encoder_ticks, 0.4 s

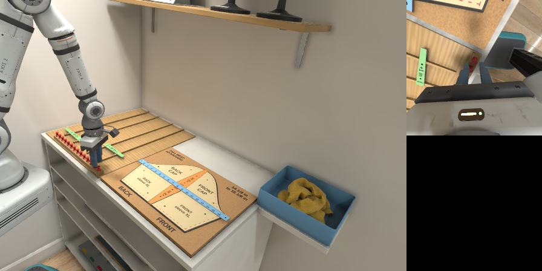R joints 27 19 145 0 16 53, 334 -139 63, 0 0 -100, -98 -18 0, 24. Torso joints 516. Base. Camera -355 -787 665, 85 28 -45, 36 -93 10
2353,2265,3696,2044,2228,2654,24,516,0,0,2048

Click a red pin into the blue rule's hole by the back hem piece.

2367,2309,3693,2045,2186,2640,24,516,0,0,2048
